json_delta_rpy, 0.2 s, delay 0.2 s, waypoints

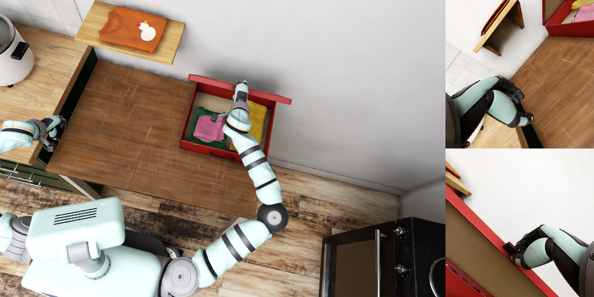R 724 -245 1169, 63 2 -77, 77 2 63, 2, tips 13 33 103, 17 48 105, 3 49 105. L 439 323 1043, 0 0 -100, -100 0 0, 32, tips 13 -17 104, 18 -62 105, 3 -61 105. Base. Camera 110 -221 2036, 40 -2 -92, 23 -96 12

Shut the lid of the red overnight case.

{"right": {"position": {"x": -41.2, "y": 0.2, "z": -35.0}, "rotation": {"roll": 0.0, "pitch": -2.1, "yaw": 0.0}, "grip": 0.01, "thumb": {"thumb_x": 0.7, "thumb_y": 6.5, "thumb_z": -2.4}, "index": {"index_x": 0.1, "index_y": -5.1, "index_z": -2.0}, "middle": {"middle_x": 0.2, "middle_y": -2.0, "middle_z": -1.6}}, "left": {"position": {"x": 0.0, "y": 0.3, "z": -0.2}, "rotation": {"roll": -0.6, "pitch": -0.3, "yaw": -0.2}, "grip": 0.40, "thumb": {"thumb_x": 0.1, "thumb_y": 0.3, "thumb_z": 0.0}, "index": {"index_x": 0.0, "index_y": -0.1, "index_z": 0.0}, "middle": {"middle_x": 0.0, "middle_y": -0.1, "middle_z": 0.0}}, "base": {"forward": -0.2, "left": 0.0, "turn_left": 0.0}}
